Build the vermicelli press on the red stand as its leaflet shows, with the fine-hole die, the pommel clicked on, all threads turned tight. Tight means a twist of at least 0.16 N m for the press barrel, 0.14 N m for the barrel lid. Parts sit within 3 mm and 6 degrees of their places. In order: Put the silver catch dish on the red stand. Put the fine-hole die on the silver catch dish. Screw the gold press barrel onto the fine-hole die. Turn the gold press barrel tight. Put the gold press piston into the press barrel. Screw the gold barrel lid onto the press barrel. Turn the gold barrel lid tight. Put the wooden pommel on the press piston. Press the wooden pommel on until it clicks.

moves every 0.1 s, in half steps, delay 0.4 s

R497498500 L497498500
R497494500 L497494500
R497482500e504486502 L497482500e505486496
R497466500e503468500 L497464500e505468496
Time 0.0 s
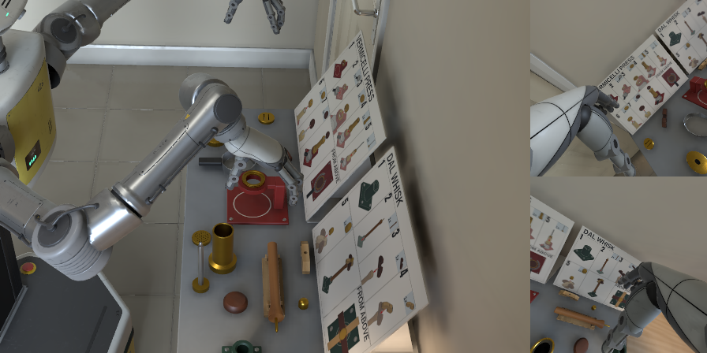C543 R512772533500600500599500484104t509490633i525612635m507613635r489613631e432757478 L504775678500600500401500516104t509510633i525388635m506387635r489387631e437775743

R496452498e501454502 L496450498e503454498
R496444498e504454505 L496444498e508454494
R498444497e504456505 L497446500e509456493
R499454498e502458503 L499452498e506460495
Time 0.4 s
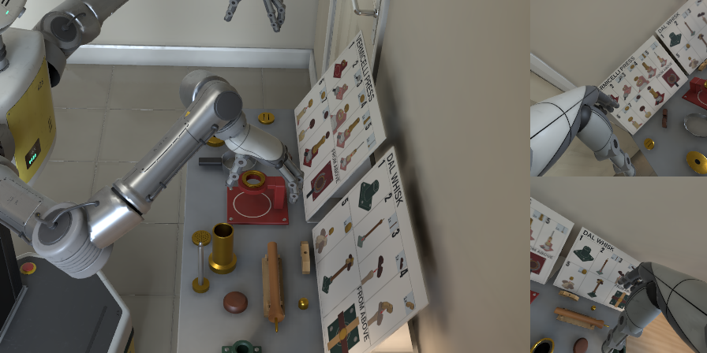C543 R512769533500600500599500484104t509490633i525612635m507613635r489613631e433753478 L504771678500600500401500516104t509510633i525388635m506387635r489387631e437772743

R499464498e503464500 L499462498e503464498
R497460500e503462500 L496460498e503462498
R497456500e504458502 L496456498e503460498
R496456498e503460500 L497456500e503460498
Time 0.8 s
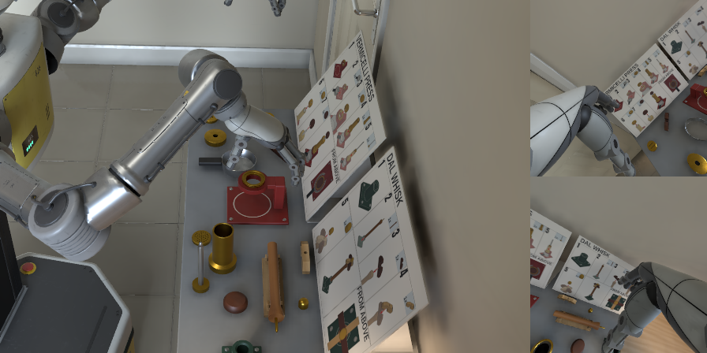C543 R512757533500600500599500484104t509490633i525612635m507613635r489613631e433743479 L504760678500600500401500516104t509510633i525388635m506387635r489387631e438762742

R496468498e502466499 L497466500e500464500
R497484500 L497482500
hold
hold
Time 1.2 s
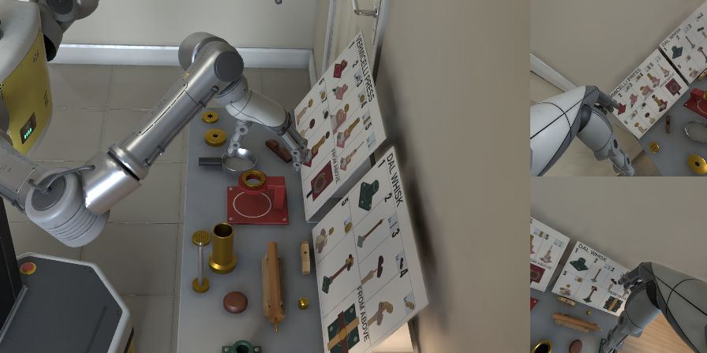C543 R512749533500600500599500484104t509490633i525612635m507613635r489613631e433735478 L504752678500600500401500516104t509510633i525388635m506387635r489387631e438753742

hold
hold
R492508481 L490514487500508500500t500499500i500501500m500501500r500501500
R489524457 L484536477500518500500t501496501i500504501m500505500r500505500
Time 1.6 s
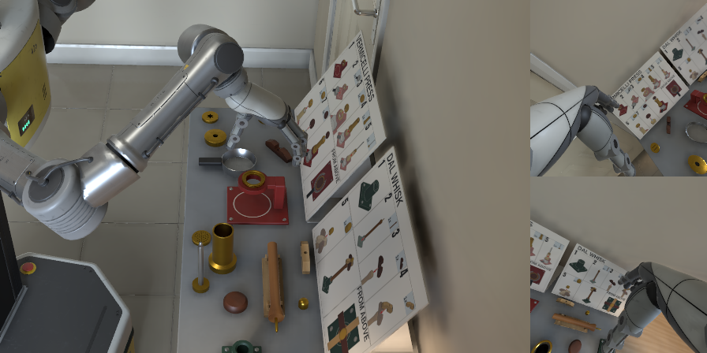C543 R512748533500600500599500484104t509490633i525612635m507613635r489613631e432732478 L504750678500600500401500516104t509510633i525388635m506387635r489387631e437750743

R485542433 L480560465500528500500t501493501i500507501m500508500r500508500
R481552418 L475576456500536500500t502490500i500510500m500510500r500510500
R479556412 L472584451500540500500t502489500i500511500m500510500r500510500
R480554416 L469588451500542500500t502491500i500509499m500511500r500511500
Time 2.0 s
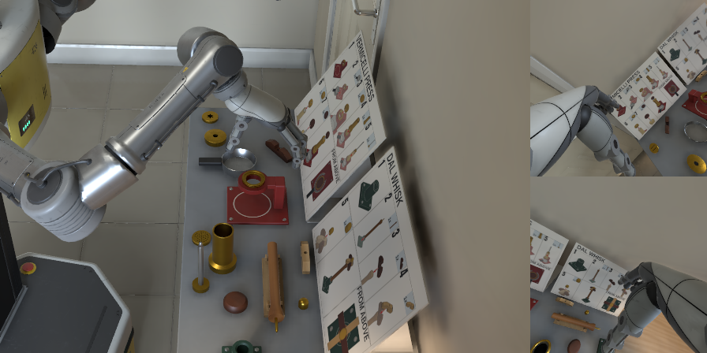C543 R511750529500600500599500484104t509490633i525612635m507613635r489613631e430734475 L503754676500600500403500522103t509508633i525389635m506389635r489388631e436752743

R485542436 L469590451500542500500t501491500i500509500m500511500r500511500
R491528456 L470592452500542500500t502490500i500510500m500511500r500511500e499574493
R494512479 L473592453498542501500t502489500i500511500m500511500r500511500e503578485
R496502495 L473590453498542501500t502490500i500511500m500511500r500511500
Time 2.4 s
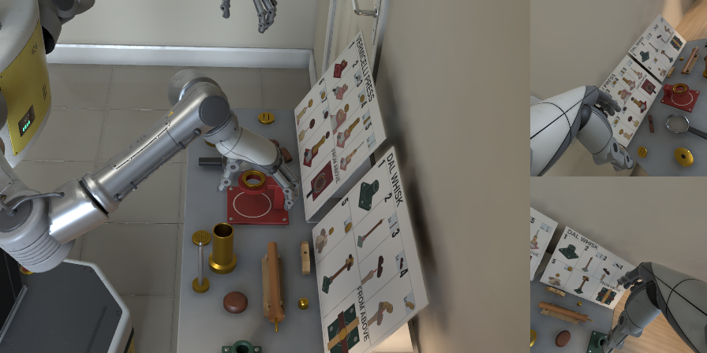C543 R508762512500600500599500484104t509490633i525612635m507613635r489613631e418741465 L498772666500600501413500549078t511496634i525402636m506402635r489401631e434763745

L472590451500542500500t502490500i500511500m500510500r500506500
L469590451500542500500t501492500i500505500m500505500r500505500
R497498500 L469590451500542500500t500498500i500504500m500503500r500504500
L470590449498542501500t500502500i500501500m500501500
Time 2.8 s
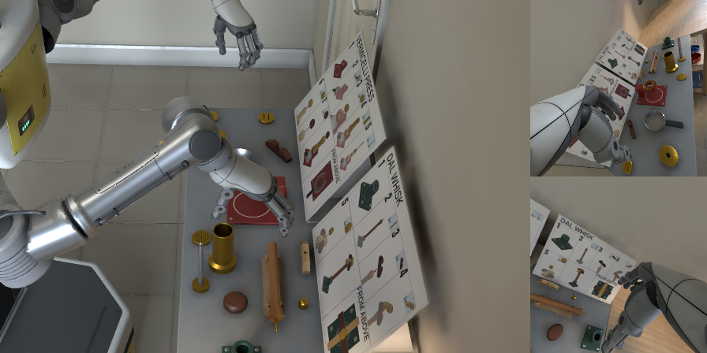C543 R507765506500600500599500484104t509490633i525612635m507613635r489613631e414742462 L492791655500600501432500573052t513484634i525415635m506416635r489415631e434778742

L470590449497542500500t500496499i500505499m500503499
L470590449499542498500t500499500i500501500m500501500
L470584452500540500500t500497500i500502500
L471574454500536500500t500500501i500498501e512552463
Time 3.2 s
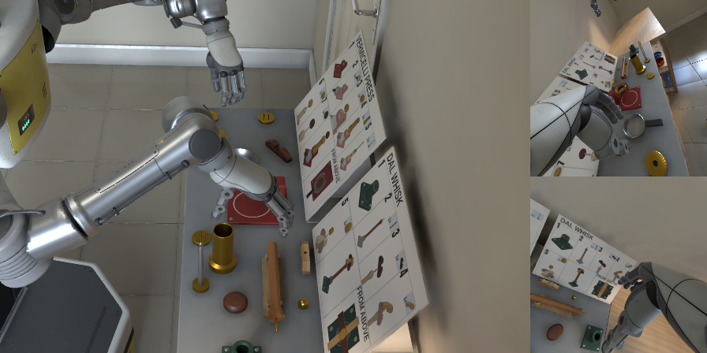C543 R507766506500600500599500484104t509490633i525612635m507613635r489613631e414742462 L486811645500600501458499591040t514478634i525422636m506422635r489421631e434791738

L479556463500528500500i500499500
L485536474500520500500
L491516489
L495504497
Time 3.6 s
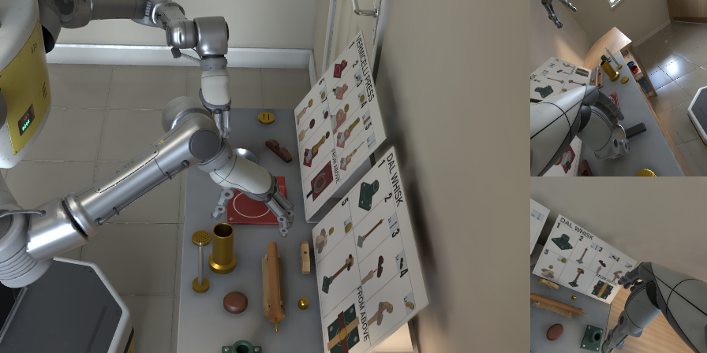C543 R507766506500600500599500484104t509490633i525612635m507613635r489613631e414742462 L480831633500600501488499599037t514476634i525423636m506423635r489422631e436802731

hold
hold
hold
hold
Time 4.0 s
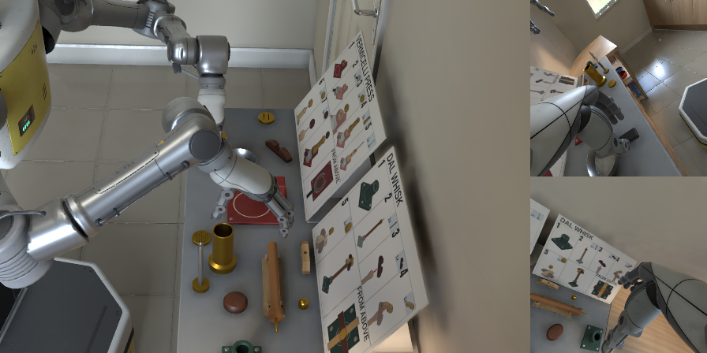C543 R507766506500600500599500484104t509490633i525612635m507613635r489613631e414742462 L478834631500600501495499600037t514476635i525423635m506423635r489422631e436806728

L498496501
R496496501 L497496502
hold
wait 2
L500514500
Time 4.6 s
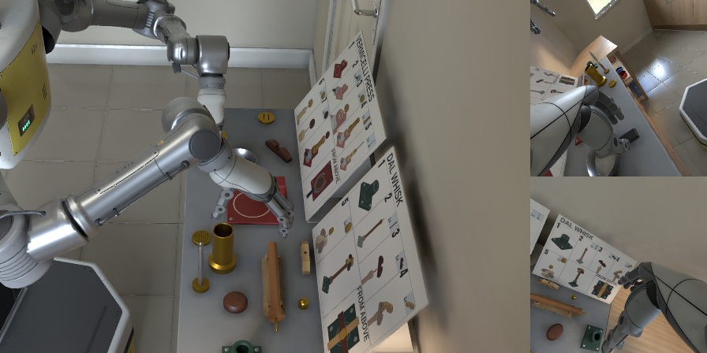C543 R506766506500600500599500484104t509490633i525612635m507613635r489613631e414742462 L478834631500600501494499600037t514476635i525423635m506423635r489422631e436805729

L500530500
L500538500
L498538501
L498534501499500498500
L498528501
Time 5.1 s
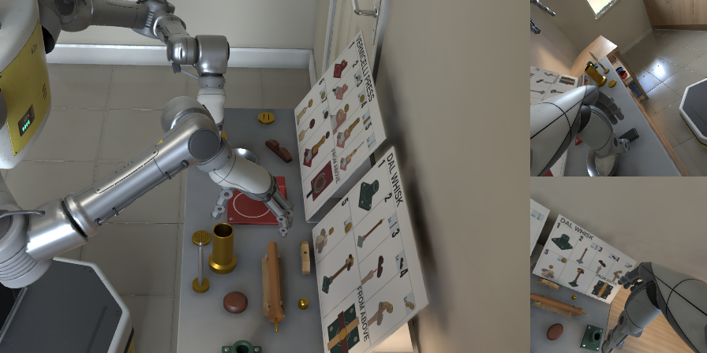C543 R506765506500600500599500484104t509490633i525612635m507613635r489613631e414742462 L478836631500600501494499600037t514476635i525423635m506423635r489422631e436807728

L497518500
hold
hold
hold
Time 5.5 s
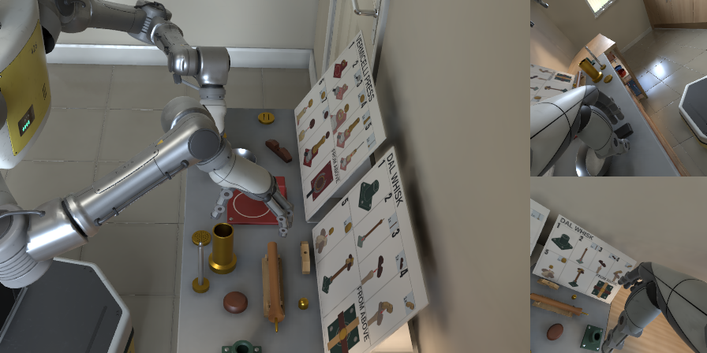C543 R506765506500600500599500484104t509490633i525612635m507613635r489613631e414742462 L479844631500600500495500600037t514476635i525423635m506423635r489422631e433810728

Lt501495500i500503500m500503500r500503500
Lt501494500i500505500m500505500r500505500
L498498501t501494500m500505500r500505500
Lt501495500i500505500m500505500r500505500
L498498501t501495500i500505500m500505500r500505500
